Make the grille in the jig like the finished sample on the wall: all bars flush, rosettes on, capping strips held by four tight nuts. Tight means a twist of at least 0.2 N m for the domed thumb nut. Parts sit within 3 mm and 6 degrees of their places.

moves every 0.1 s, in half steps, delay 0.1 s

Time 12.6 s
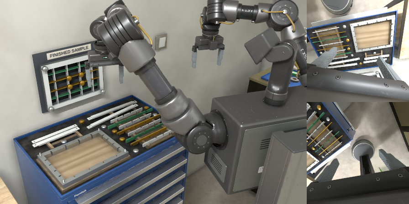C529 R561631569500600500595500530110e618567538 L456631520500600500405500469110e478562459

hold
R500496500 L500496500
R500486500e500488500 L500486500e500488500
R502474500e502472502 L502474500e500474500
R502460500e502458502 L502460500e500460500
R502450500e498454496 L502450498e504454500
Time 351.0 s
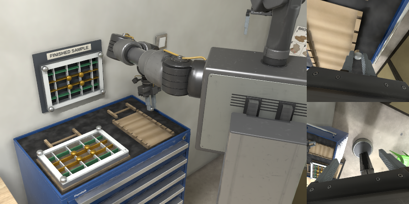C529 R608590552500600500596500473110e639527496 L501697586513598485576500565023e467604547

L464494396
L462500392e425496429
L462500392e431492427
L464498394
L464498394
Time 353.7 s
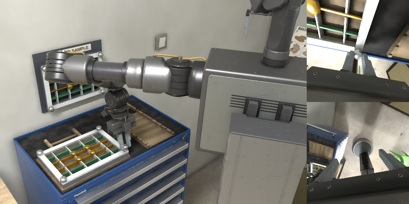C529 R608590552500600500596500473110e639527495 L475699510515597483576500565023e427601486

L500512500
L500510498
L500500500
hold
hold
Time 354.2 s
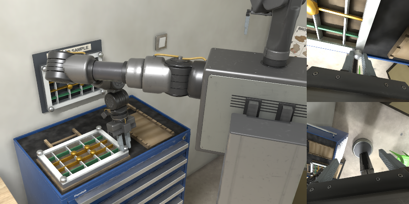C529 R608590552500600500596500473110e639527495 L475701510515597483576500565023e427601487

hold
hold
hold
L502500500500500500510
L502500500500500500508
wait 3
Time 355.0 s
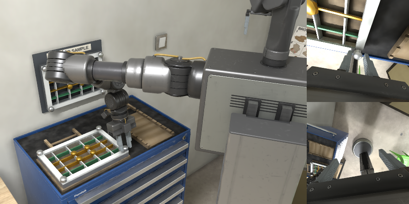C529 R608590552500600500596500473110e639527495 L475701510515597483576500565031e427601487

L500502500508500506500
L498506502517500515500
L498508502523500521500
L498506504525500521500
L500504502519500515500
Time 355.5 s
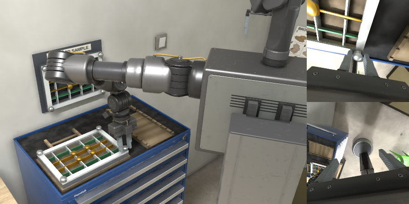C529 R608590552500600500596500473110e639527495 L475702510507599492576500565031e427601487

L500502500
L500500500502500502500
hold
hold
L500500500500460500500
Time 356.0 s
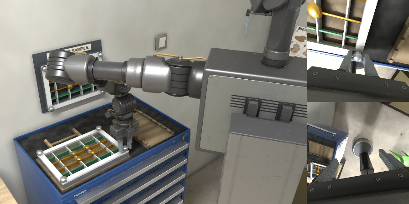C529 R608590552500600500596500473110e639527495 L474703511500600500576500565031e427601488

L502500500500420500500
L502500500500396500500
L500500500500394500500
L500500500500394500500
L500500500500396500500e500502498
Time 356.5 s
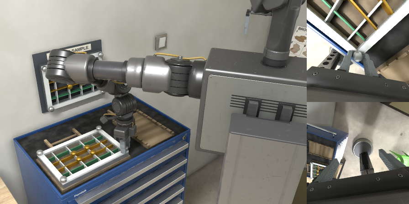C529 R608590552500600500596500473110e639527495 L475703511500600500524500597031e427601488

L502498498500394500500
L500498500500394500500
L500500498498394500500
L500500500498394500500
L502500500500396500500e500504498
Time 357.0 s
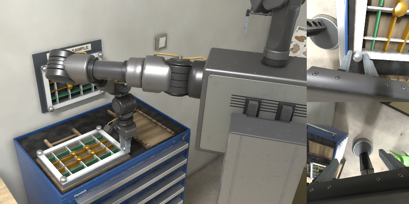C529 R608590552500600500596500473110e639527495 L474703511500600500447500585031e427601488

L500500500500396500500
L500500500500396500500
L500500498500402500500
L500500498500436500500
L502498500500472500500
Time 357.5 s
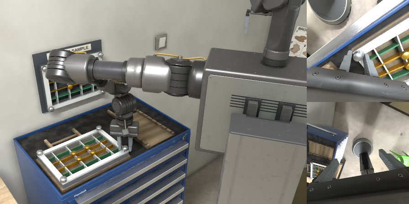C529 R608590552500600500596500473110e639527495 L474703511500600500400500503031e427601488

hold
hold
L500500500
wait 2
L498500500
hold
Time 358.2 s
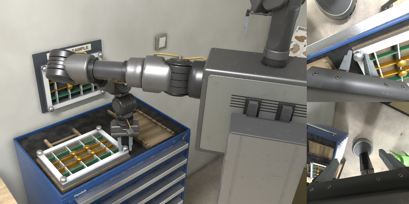C529 R608590552500600500596500473110e639527495 L475703511500600500400500490031e427601489

hold
hold
L500500500500500500469
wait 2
L502500498
hold
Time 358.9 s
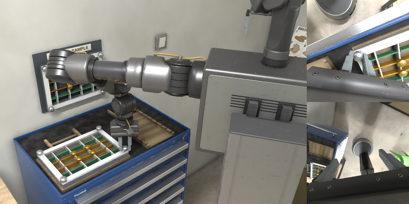C529 R608590552500600500596500473110e639527495 L474703511500600500400500490024e427601488

hold
L500500498500524500500
L500500498500568500500
L500500498500604500500
L498500498500618500500e500502496
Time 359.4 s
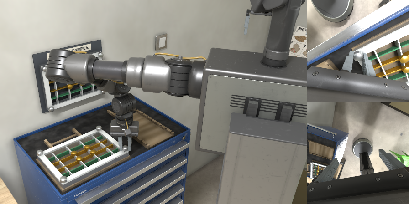C529 R608590552500600500596500473110e639527495 L475703511500600500400500509023e427601488

L498500500500618500500
L498500500500618500500
L498500500500620500500
L496500500500618500500
L496500500500620500500e496504490
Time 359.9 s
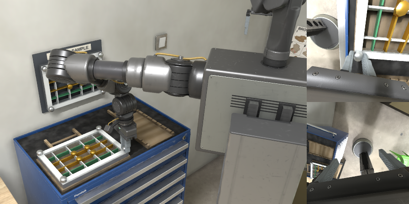C529 R608590552500600500596500473110e639527495 L475703511500600500455500589023e427601489

L496500502500618500500
L496500502500620500500
L496500502500618500500
L496500502500620500500
L496500504500620500500
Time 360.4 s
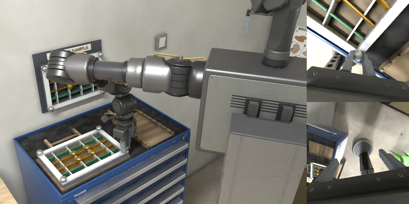C529 R608590552500600500596500473110e639527495 L475703510500600500552500586023e427601489

L496500504500620500500
L498500504502618500500e500504492
L498500504502618500500
L498500504500620500500
L500500504500620500500
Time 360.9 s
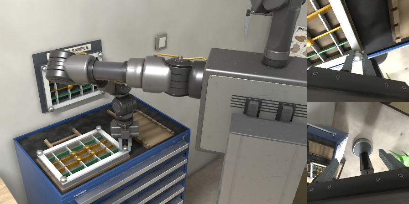C529 R608590552500600500596500473110e639527495 L474703510500600500600500501023e427602488

L500498504500620498500
L500498504500618498500
L502498504500618498500
L502498504500618500500e500506496
L502498504500620500500
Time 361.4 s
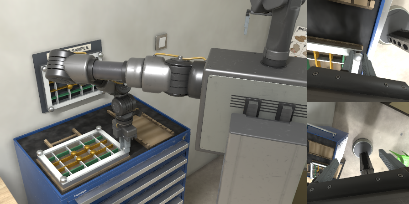C529 R608590552500600500596500473110e639527495 L474703510500600500553500415023e427601488

L502498502500620498500
L502498502500620498500
L502498502500594500500
L502498500500550500500
hold
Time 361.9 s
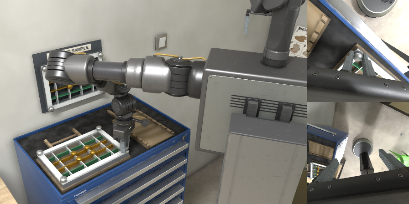C529 R608590552500600500596500473110e639527495 L474703511500600500460500408023e427601488

L502498500500502500500
hold
hold
L502498500500500500510
L502498500500500500508
hold
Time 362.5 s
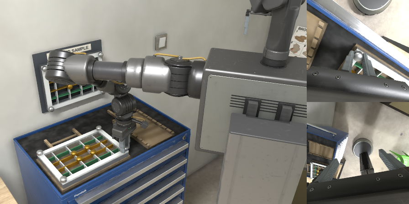C529 R608590552500600500596500473110e639527495 L474703511500600500453500412023e427601488

hold
L500500500500492500500
L500500500500454500500
L500500500500412500500
L500500500500388500500
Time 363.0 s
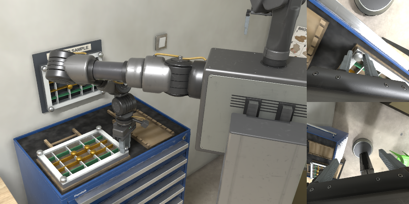C529 R608590552500600500596500473110e639527495 L474703511500600500463500407031e427601488

L500500500500382500500e500504496
L500500498500382500500
L502498498500382500500
L500498498500382500500
L500500500500382500500
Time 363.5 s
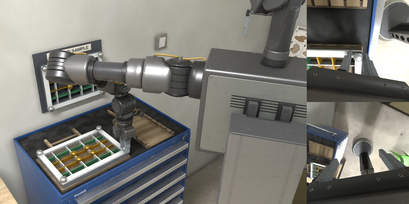C529 R608590552500600500596500473110e639528495 L474703511500600500557500418031e427601488

L500500500500380500500
L502500500500382500500
L502500500500384500500e500502498
L500500500500382500500
L500500500500382500500
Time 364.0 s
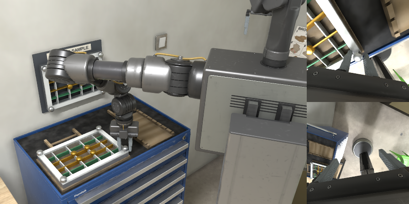C529 R608590552500600500596500473110e639527495 L474703511500600500600500506031e427601488

L500500500500382500500
L500500500500382500500
L500498500500382500500e500502498
L500498500498382500500
L502500500498380500500
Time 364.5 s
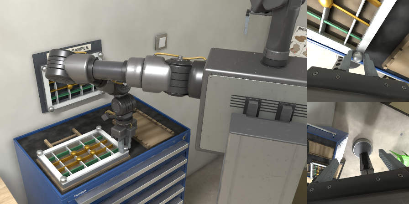C529 R608590552500600500596500473110e639527495 L474703511500600500549499587031e427601488

L500500500500380500500
L500500498500382500500
L500498500500382500500e500502496
Re504498502 L502500500500382500500
L502500500500380500500e500504498
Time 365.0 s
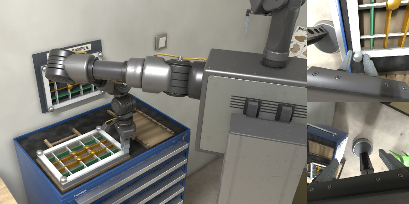C529 R608590552500600500596500473110e638528495 L474703511500600500451500587031e427601488

L500500498498380500500
L500500500500382500500
L500500498498390500500
L502500500500426500500
L502500500500468500500
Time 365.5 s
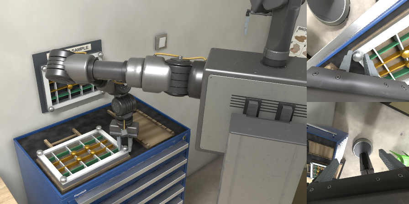C529 R608590552500600500596500473110e639527495 L474703511500600500401500515031e427601488

hold
L500498500
hold
hold
L500500500500500500469
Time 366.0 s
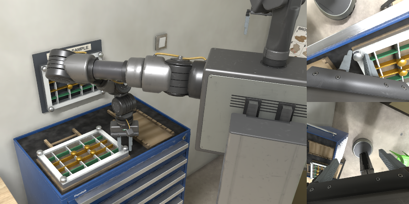C529 R608590552500600500596500473110e639527495 L474703511500600500400500492031e427601488

hold
hold
hold
hold
hold
L500500498500524500500
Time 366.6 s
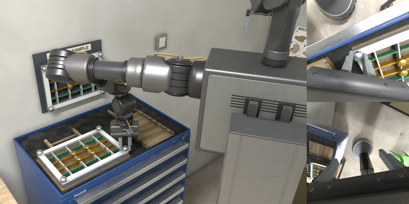C529 R608590552500600500596500473110e639527495 L474703511500600500400500492024e427601488

L500500498500568500500
L500500498500602500500e498502496
L498500500500616500500
L498500500500620500500
L498500500500618500500
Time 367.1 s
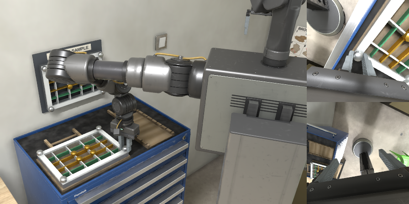C529 R608590552500600500596500473110e639527495 L475703511500600500418500557024e427601488

L498500500500620500500
L498500500500620500500e498504494
L496500500500618500500
L496500502500618500500
L496500502500618500500
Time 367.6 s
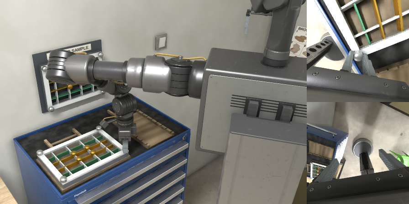C529 R608590552500600500596500473110e639527495 L475703511500600500505500600024e427601488

L496500502500620500500
L496500502502620500500
L496500504502620500500
L498500504502620500500e500504494
L498498504502618500500
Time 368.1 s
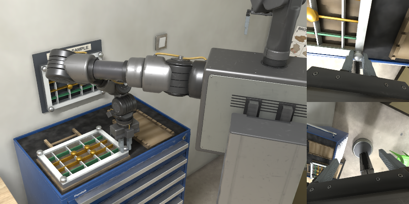C529 R608590552500600500596500473110e639527495 L475703510500600499587500549024e427601488

L498498504502618500500
L498498504502618500500
L500498504502620500500
L500498504502620500500
L500498504500620500500e498504496
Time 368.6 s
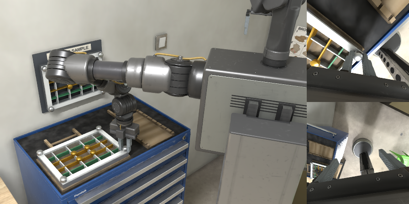C529 R608590552500600500596500473110e639527495 L474703510500600500588500452024e427601488

L500498504500620498500
L502498504500618498500
L502498504500618498500
L502498502500618500500
L502498502500620500500
